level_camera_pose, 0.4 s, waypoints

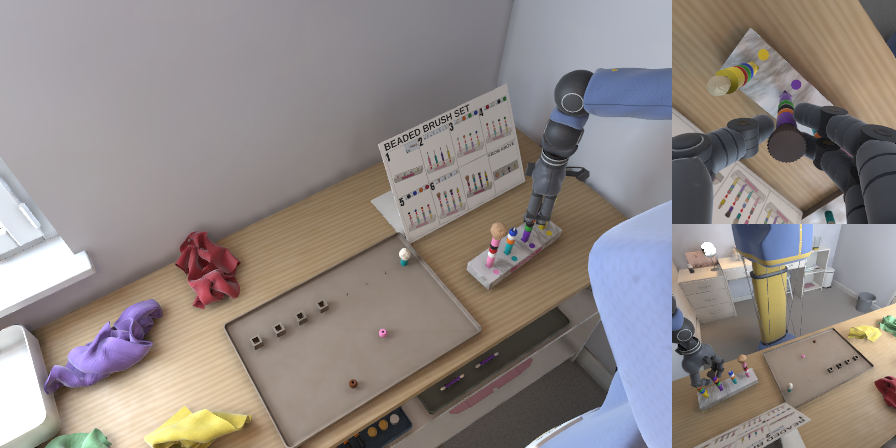R 430 1100 879, -1 100 0, -27 0 -96, 16, tips 0 -21 176, 15 18 177, -15 18 177. Base. Camera 1258, -5 79 61, 100 6 0
R608775470499600500473500404016t500500500i500500500m500500500 B500500500

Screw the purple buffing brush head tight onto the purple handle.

R607775470499600500548500412021t500499500i500503502m500503501
